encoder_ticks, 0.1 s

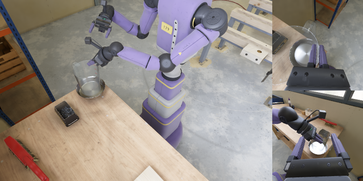R joints -1 13 46 125 91 -81 119, 322 -243 268, 79 60 -7, 60 -76 24, 68. L joints 53 -9 -61 68 -145 50 1, 417 -204 161, 43 -65 -62, -86 -50 -8, 7. Torso joints 482. Camera 721 440 784, -44 -46 -78, -74 68 2
2038,2193,2577,3474,3084,1126,3402,68,2652,1941,1352,2827,393,2621,2061,7,482

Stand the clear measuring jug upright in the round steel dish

2038,2193,2577,3474,3085,1125,3401,68,2639,1941,1345,2810,388,2597,2054,0,482
